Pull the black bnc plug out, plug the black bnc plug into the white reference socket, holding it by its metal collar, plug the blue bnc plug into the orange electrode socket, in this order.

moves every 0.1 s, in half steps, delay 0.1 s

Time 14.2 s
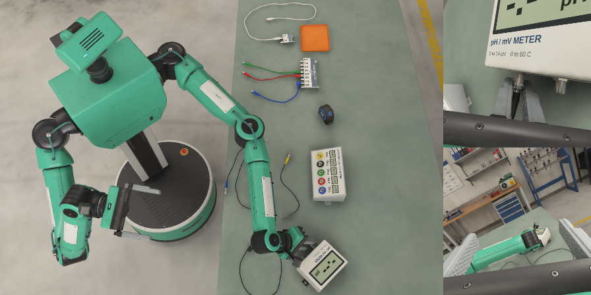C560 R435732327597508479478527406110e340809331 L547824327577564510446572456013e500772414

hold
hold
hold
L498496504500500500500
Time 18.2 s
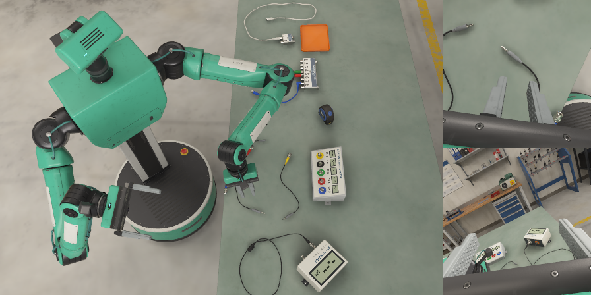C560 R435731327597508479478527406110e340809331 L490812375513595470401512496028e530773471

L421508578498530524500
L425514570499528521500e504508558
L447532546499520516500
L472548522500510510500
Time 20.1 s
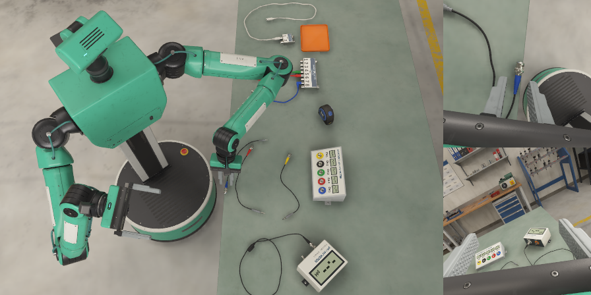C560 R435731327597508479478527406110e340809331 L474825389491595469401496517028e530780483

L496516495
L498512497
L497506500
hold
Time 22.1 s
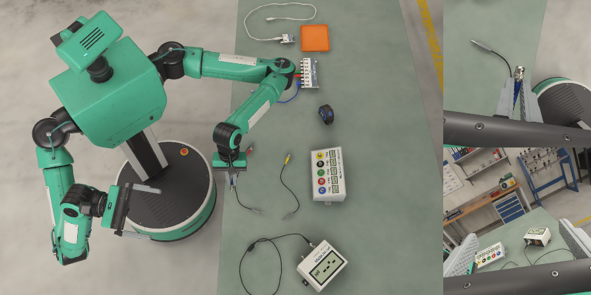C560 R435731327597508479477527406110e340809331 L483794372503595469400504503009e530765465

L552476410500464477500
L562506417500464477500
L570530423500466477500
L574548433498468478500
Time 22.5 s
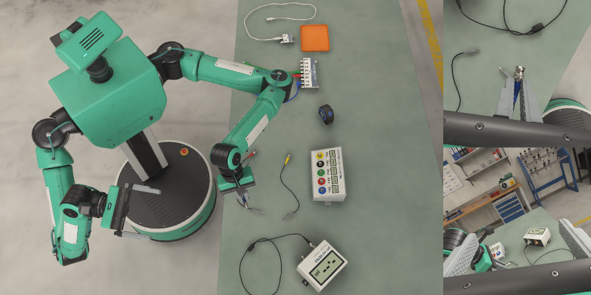C560 R435731327597508479477527406110e340809331 L496794354526593474405520477009e525762448

L573558441500470480500
L574562445500472480500
L573562444500472480500
L574560443498472481500
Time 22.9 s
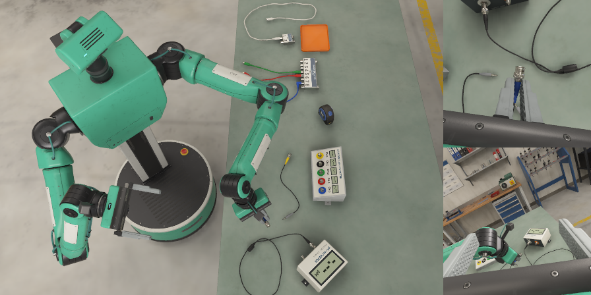C560 R435731327597508479477527406110e340809331 L512807340543588482416533458009e520765438

L573560444499472483500
L566556449501476484500
L559548452500482487500
L547538456498490491500
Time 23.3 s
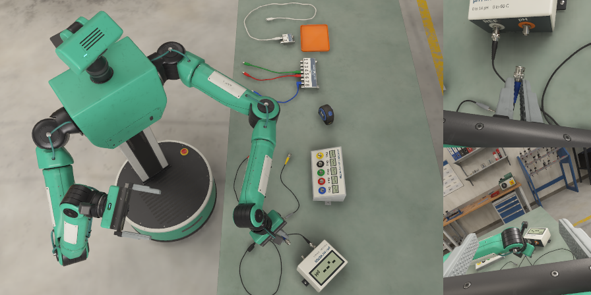C560 R435731327597508479477527406110e340809331 L526818328555583492428541444009e511769425

L536528465
L521516481
hold
hold
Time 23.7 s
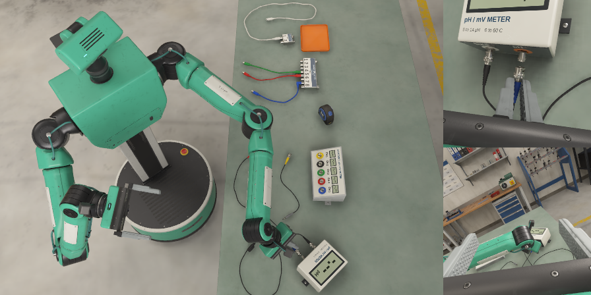C560 R435731327597508479478527406110e340809331 L531822323556582492430542442009e507770421

hold
hold
hold
L500500503
L500500503
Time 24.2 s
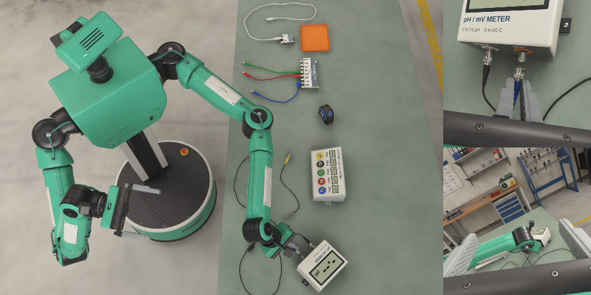C560 R435731327597508479478527406110e340809331 L531822323556582492430542442009e507770421

hold
hold
L500498503511494507500
L500498500518490514500
L499496498521488517500
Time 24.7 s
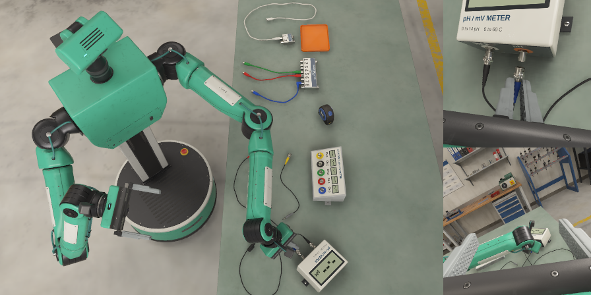C560 R435731327597508479478527406110e340809331 L531822323553584497430542443009e503770417

L497498500521488517500
L497496502513492510500
hold
hold
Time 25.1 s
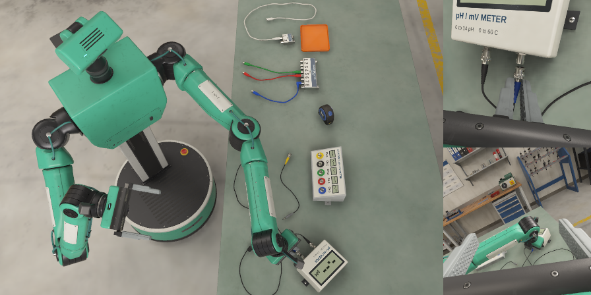C560 R434732327597508479478527406110e340809331 L531822322545589511430543443009e495768410

hold
hold
hold
L498498504
L498496504
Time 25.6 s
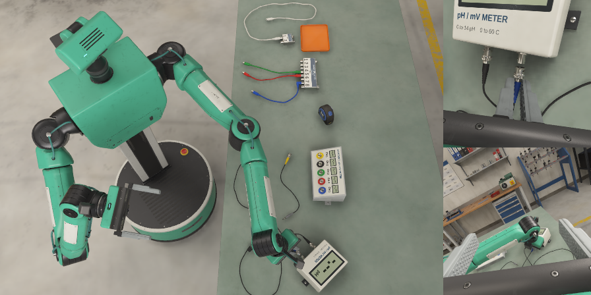C560 R434731327597508479478527406110e340809331 L531822322545589511430543443009e495768410

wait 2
L498498504
hold
L501498502
L503498500
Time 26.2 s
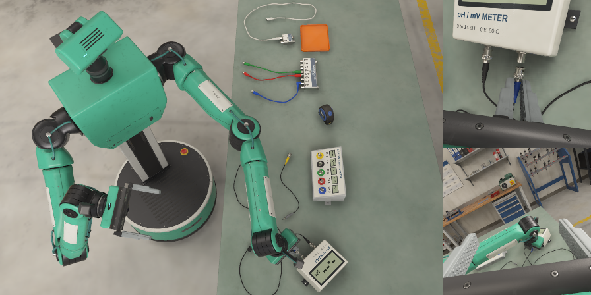C560 R434731327597508479478527406110e340809331 L531822323545589511430543443009e495768410

L503498498
L505498496
L506498495
L506498495
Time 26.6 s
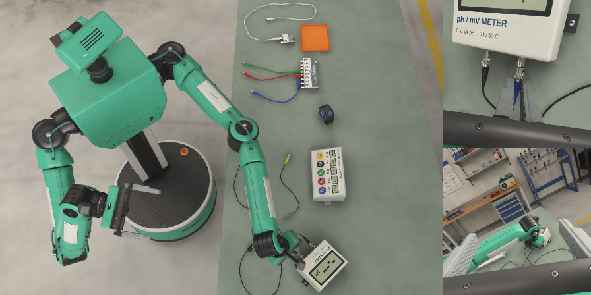C560 R434731327597508479478527406110e340809331 L532822321545589511430543443009e492768407

L508496494497502500500
L511496491497502500500
L514496489
L515496486
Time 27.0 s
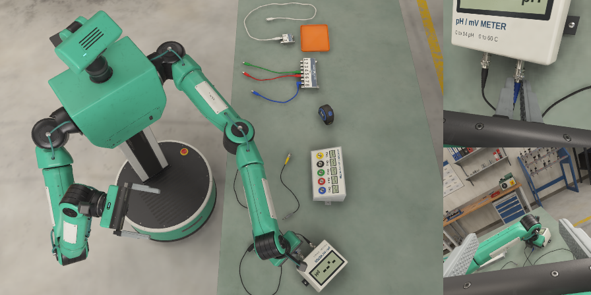C560 R434731327597508479478527406110e340809331 L532822321543589513430542443009e488767405

L518496484
L516496485
L515496483
L503504500500500500500
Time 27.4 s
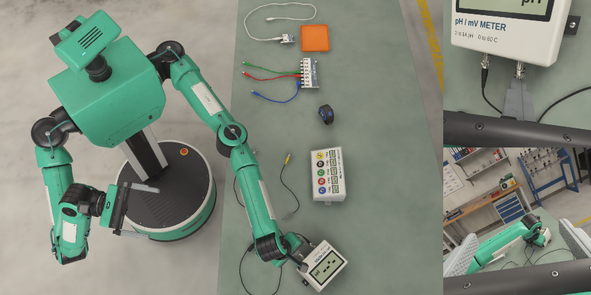C560 R434731327597508479478527406110e340809331 L532822321542589514430542443000e484767402

hold
L503502500
hold
L504490502
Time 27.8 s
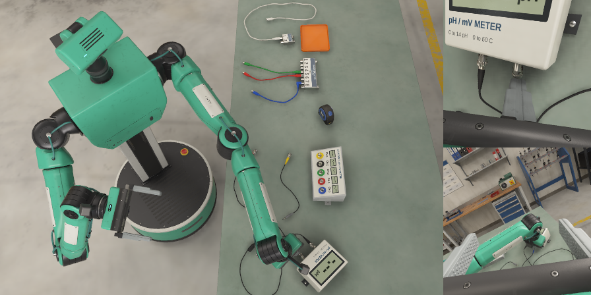C560 R435732326597508479478527406110e340809331 L533823320542590515430543443000e486767403

L499498506
hold
hold
hold
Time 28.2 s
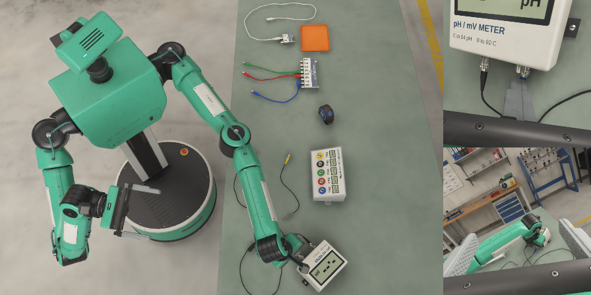C560 R434731327597508479478527406110e340809331 L533823320543589514430542443000e487767404

hold
hold
hold
hold
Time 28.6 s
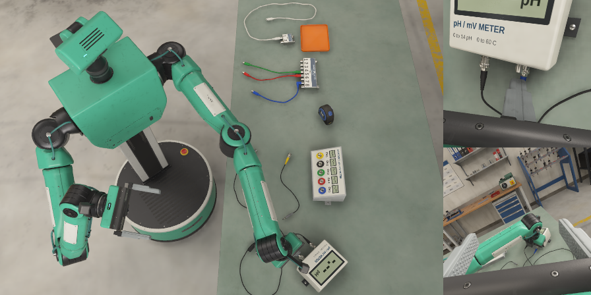C560 R434731327597508479478527406110e340809331 L533823320543589514430542443000e487767404

L496498505487502503528
L496496508475506504500
L498496514469506506500
L494496512469506506500
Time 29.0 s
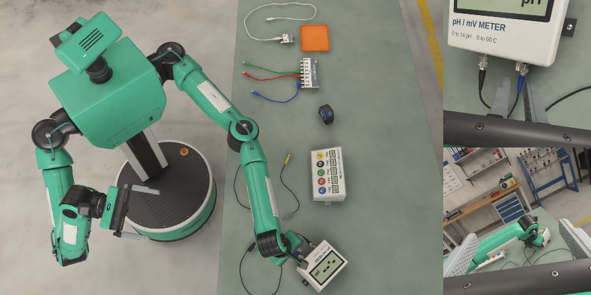C560 R434731327597508479478527406110e340809331 L532823321541591503428535440028e501769415

L493496511469506506500
L493496508469506506500
L495494509468506504500
L495494509468506504500
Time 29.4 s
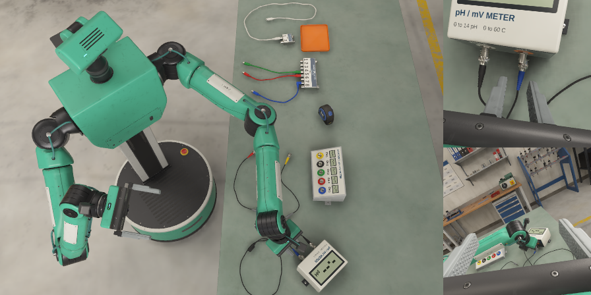C560 R434731327597508479478527406110e340809331 L531822323537591480424517438028e513773430

L496494511469506506500
L495494509469506506500
L495496506480504503500
hold
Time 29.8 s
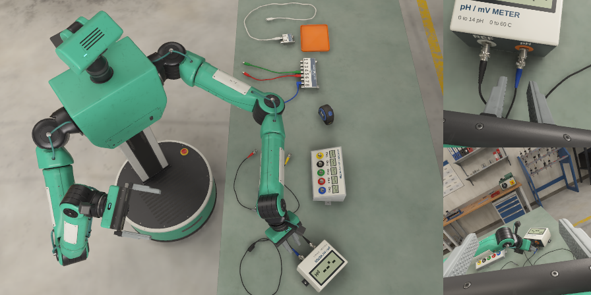C560 R435731327597508479478527406110e340809331 L530821325533585459421501439028e519777441

L497496500
hold
hold
hold
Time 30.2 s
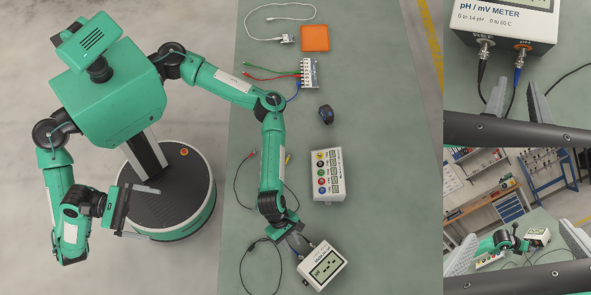C560 R435731327597508479478527406110e340809331 L530821325532585458421500439028e519777441

L512504486497504500500
L525514470496506498500
L524520469
L516522478499502498500
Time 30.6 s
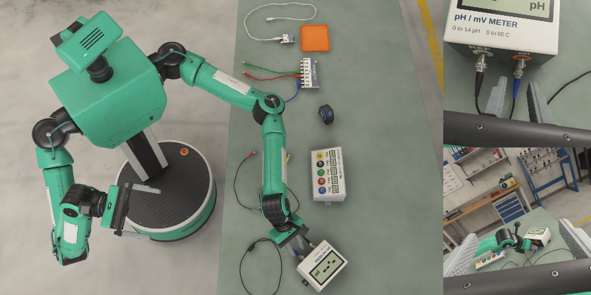C560 R435731327597508479477527406110e340809331 L534824320532584456419499441028e517778438

L510522487
L508522491
L504514495
hold
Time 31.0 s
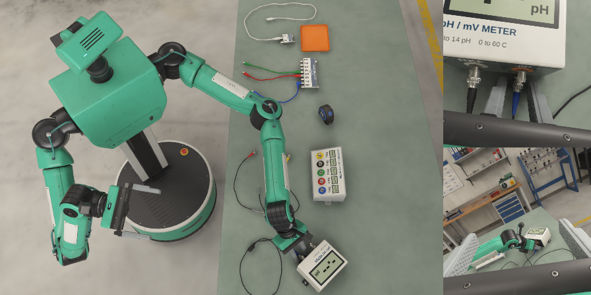C560 R435731327597508479478527406110e340809331 L536828317532584455419500442028e515780435

hold
L500500503500500500472
hold
hold
hold
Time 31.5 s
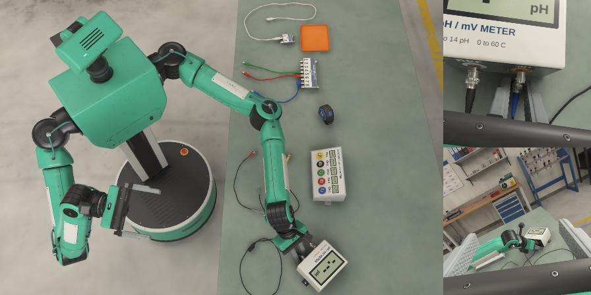C560 R435731327597508479478527406110e340809331 L536828317532583455419500442014e515780435

hold
hold
L489492511495500509500
L480486520490498520500
L480480520488498527500
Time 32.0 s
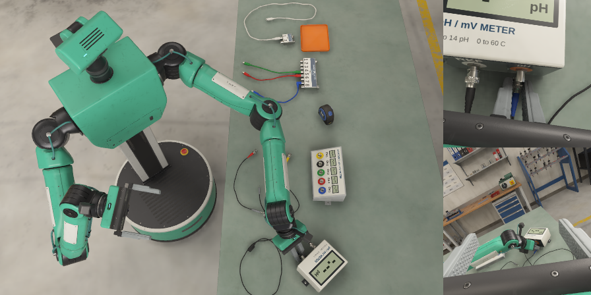C560 R435732327597508479478527406110e340809331 L534828318528584453419495442013e517781439

L485478514488498530500
L493480508487498533500
L500482503487498533500
L503480500486498531500
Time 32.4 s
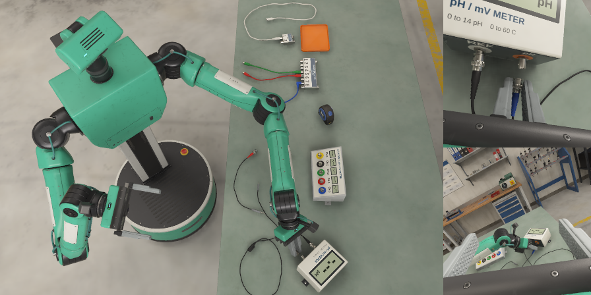C560 R435731327597508479478527406110e340809331 L532824321510584446424471442013e519783444

L504480502486496528500
L501488502491498517500
L498494501496500508500
hold
